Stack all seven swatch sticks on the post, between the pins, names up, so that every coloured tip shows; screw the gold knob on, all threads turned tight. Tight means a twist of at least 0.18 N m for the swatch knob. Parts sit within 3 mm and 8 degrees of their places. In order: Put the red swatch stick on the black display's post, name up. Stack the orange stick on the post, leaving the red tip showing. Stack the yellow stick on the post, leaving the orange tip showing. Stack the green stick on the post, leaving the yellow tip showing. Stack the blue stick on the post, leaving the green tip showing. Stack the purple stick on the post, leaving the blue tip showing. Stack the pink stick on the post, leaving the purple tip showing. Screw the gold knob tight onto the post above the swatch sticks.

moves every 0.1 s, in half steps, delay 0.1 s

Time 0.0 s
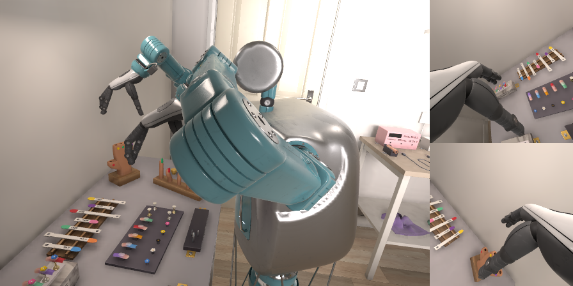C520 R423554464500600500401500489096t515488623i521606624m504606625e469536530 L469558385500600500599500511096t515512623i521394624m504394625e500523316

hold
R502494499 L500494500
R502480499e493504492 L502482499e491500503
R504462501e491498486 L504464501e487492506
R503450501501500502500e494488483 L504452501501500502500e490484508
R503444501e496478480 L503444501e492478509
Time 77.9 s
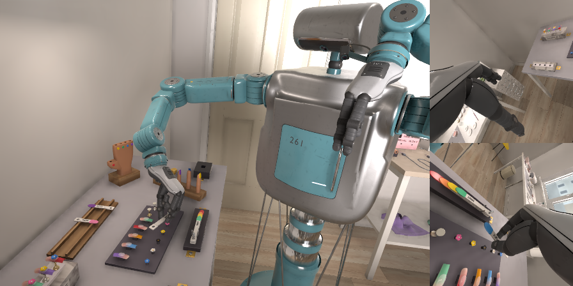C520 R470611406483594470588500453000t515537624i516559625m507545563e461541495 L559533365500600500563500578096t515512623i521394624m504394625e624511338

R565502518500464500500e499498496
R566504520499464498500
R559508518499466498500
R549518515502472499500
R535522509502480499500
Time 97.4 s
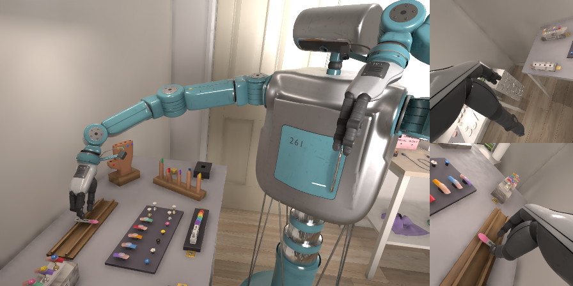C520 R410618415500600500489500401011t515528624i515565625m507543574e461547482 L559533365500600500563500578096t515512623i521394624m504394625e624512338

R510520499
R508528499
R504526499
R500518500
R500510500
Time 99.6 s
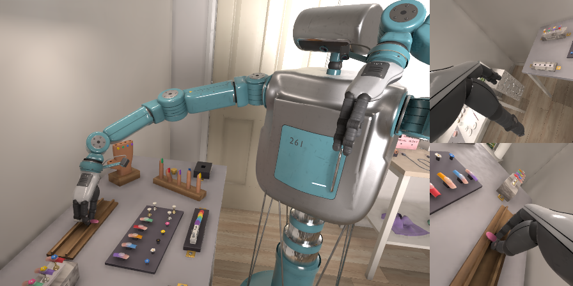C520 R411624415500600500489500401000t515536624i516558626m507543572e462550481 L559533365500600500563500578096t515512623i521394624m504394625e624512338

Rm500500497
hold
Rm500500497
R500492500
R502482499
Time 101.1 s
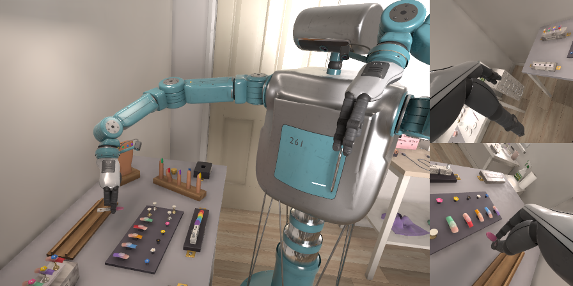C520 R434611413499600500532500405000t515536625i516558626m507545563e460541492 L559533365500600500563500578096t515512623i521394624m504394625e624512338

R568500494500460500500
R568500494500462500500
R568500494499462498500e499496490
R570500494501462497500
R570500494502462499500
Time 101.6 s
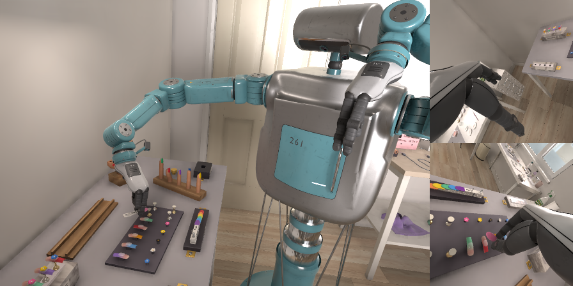C520 R452611412500600500564500423000t515536625i516558626m507545563e460541490 L559533365500600500563500578096t515512623i521394624m504394625e624512338

R568502494500462500500
R568500494499462498500
R568500494500462500500
R568500494500462500500
R568500494500462500500e501498470
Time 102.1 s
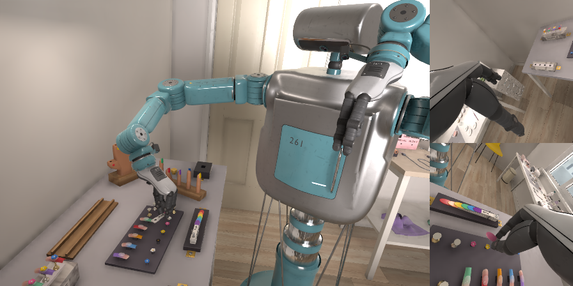C520 R471611410499600500586501450000t515536625i516558626m507545563e460542485 L559533365501600500563500578096t515512623i521394624m504394625e624512338

R568502494502462499500e501498466
R566504495502462499500e502502463
R559512495499466498500e505508465
R549518496499472498500
R531520498500482500500
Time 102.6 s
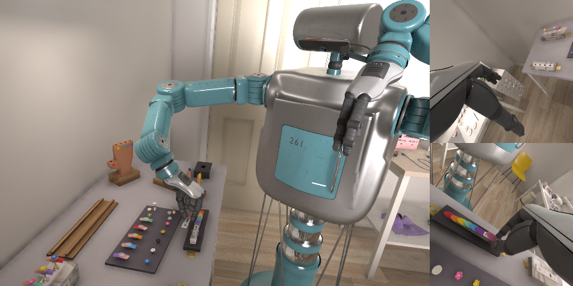C520 R487613409500600500598500481000t515536625i516558626m507545563e461543476 L559533365500600500563500578096t515512623i521394624m504394625e624511338

R515518499
R504512499500498500500
Rt503510497m500500499
R500500500
hold
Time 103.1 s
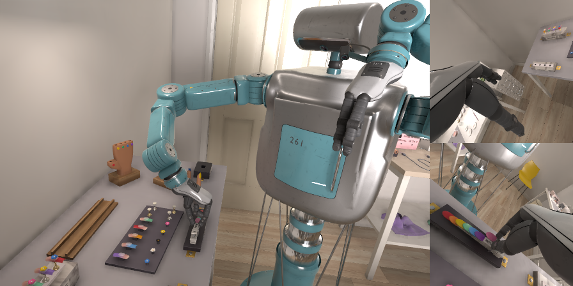C520 R491616409500600500599500487000t516536625i516558626m507545563e462544475 L559533365500600500563500578096t515512623i521394624m504394625e624511338

hold
R496500501
R494502502499500498500
R496508501t500510497
R498512501
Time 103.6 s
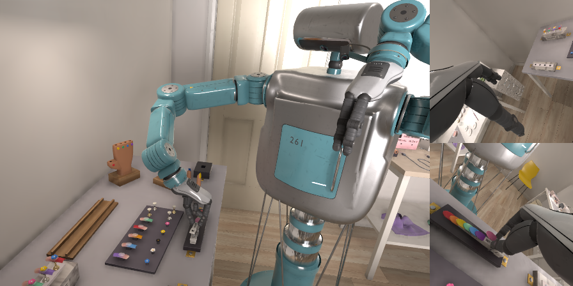C520 R490616409500600500599500487000t517536625i516558626m507545563e462545475 L559533365500600500563500578096t515512623i521394624m504394625e624511338

R500514500
R500514500
hold
hold
hold
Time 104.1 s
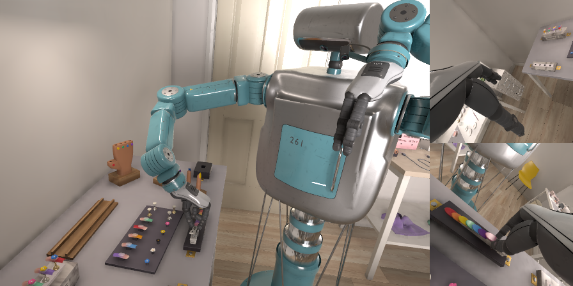C520 R490619409500600500599499487000t516536625i516558626m507545563e462546474 L559533365500600500563500578096t515512623i521394624m504394625e624511338

R500494500
R500488500501500502500
R500484500
R500484500
hold
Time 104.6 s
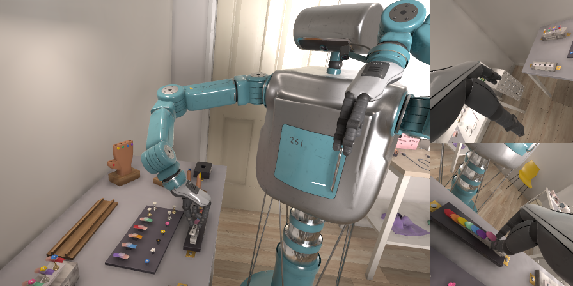C520 R490617409500600500599500487000t516536625i516558626m507545563e462545475 L559533365500600500563500578096t515512623i521394624m504394625e624511338

hold
hold
R500502500500498500500
R502504499499496498500
R502508499499496498500
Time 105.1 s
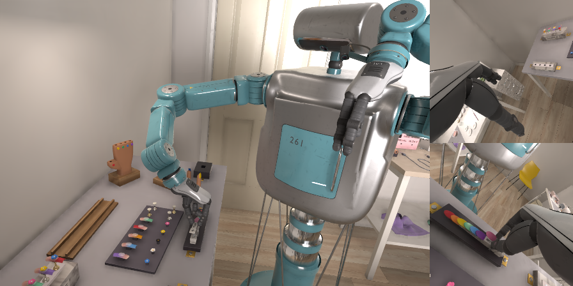C520 R490616409500600500599500488000t516536625i516558626m507545563e462545475 L559533365500600500563500578096t515512623i521394624m504394625e624511338

R500512500
R500514500t499510497i502489496
R500514500
hold
hold
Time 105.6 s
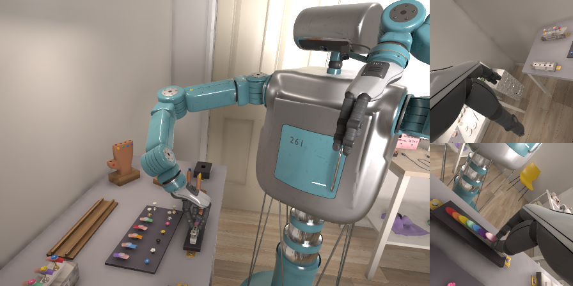C520 R490619409500600500599500489000t515536625i516558626m507545563e462547474 L559533365500600500563500578096t515512623i521394624m504394625e624511338

hold
R500492500
R500486500501500502500
R500486500501504502500
R497492499502508499500
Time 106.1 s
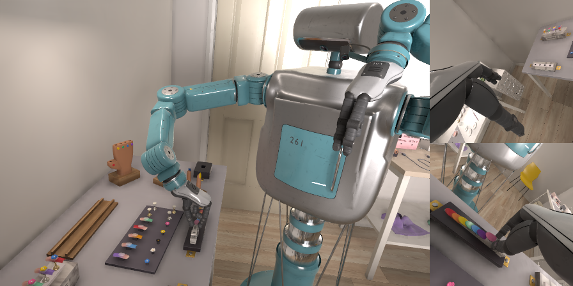C520 R490617409499600500599501488000t515536625i516558626m507545563e462546475 L559533365500600500563500578096t515512623i521394624m504394625e624511338

R497500499
R498508501500502500500
R500512500t502510497i501490497
R500514500t501505498
Rt501505498i501496499
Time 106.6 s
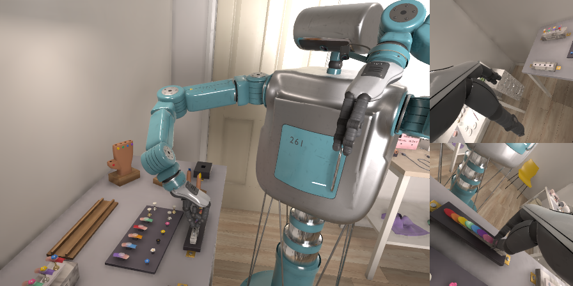C520 R490619409500600500599500485000t515541624i517552624m507545563e462547475 L559533365500600500563500578096t515512623i521394624m504394625e624511338

Rt500502501i500500502m499499512
Ri500500501
Rt500501501i499502501
R500500500t501505498i501495498m500500502
Rt501509496i501491497m500500497
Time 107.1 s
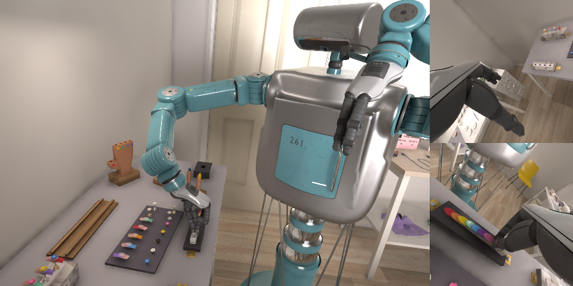C520 R490619409500600500599500485000t515541625i516553626m506543574e462547475 L559533365500600500563500578096t515512623i521394624m504394625e624511338

Rt501509497
Rm500500497
Rm500500497
Rm500500497
R500496500t501505498i501495498m500500499
R500490500t501496499i500503499m500500502
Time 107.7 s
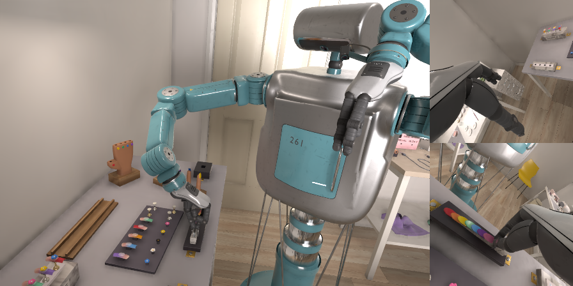C520 R490619409500600500599500485000t515542624i517552626m506543569e462547475 L559533365500600500563500578096t515512623i521394624m504394625e624511338

R500480500t501489500i499511500m500500505
R500472500t500488500i498513500m500500502
R500472500m500500502
R500480500t500495500i499505500m500500502
R500490500
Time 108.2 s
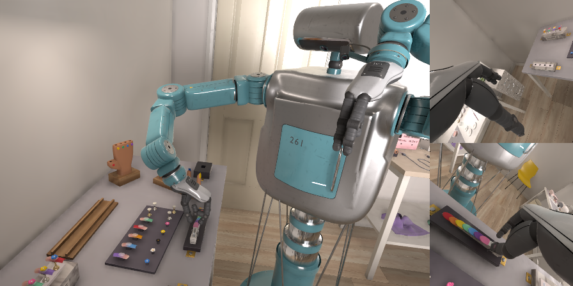C520 R490613409500600500599500485009t515530624i515564625m506543572e461544476 L559533365500600500563500578096t515512623i521394624m504394625e624511338

hold
hold
R500498500497500499500
R500496500
R500494500
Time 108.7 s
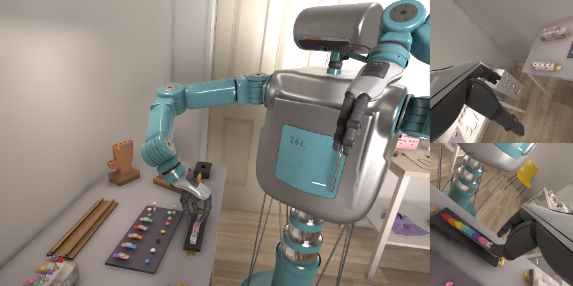C520 R490612409500600499599500485010t515529624i515565625m506543574e461544476 L559533365500600500563500578096t515512623i521394624m504394625e624511338

R500494500
hold
hold
hold
R500492500
R500484500503500501500 Le507492502
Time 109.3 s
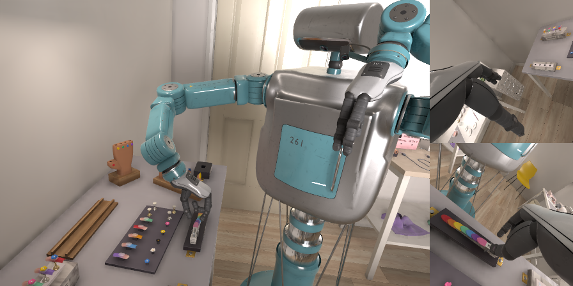C520 R490611409500600499599500485010t515529624i515565625m506543574e461544477 L559533365500600500563500578096t515512623i521394624m504394625e624511338

R500470500
R500456500
R500442500e496470506
R500436500e496466508
R500440500e497472505
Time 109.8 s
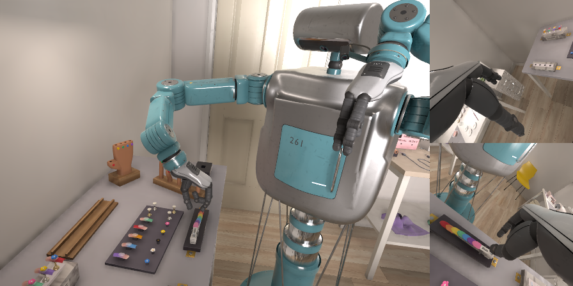C520 R490602409500600500599500485010t515529624i515565625m506543574e460539478 L559533365500600500563500578096t515512623i521394624m504394625e625510338

R500450500e498478507
R500466500
R500478500
hold
R500496500
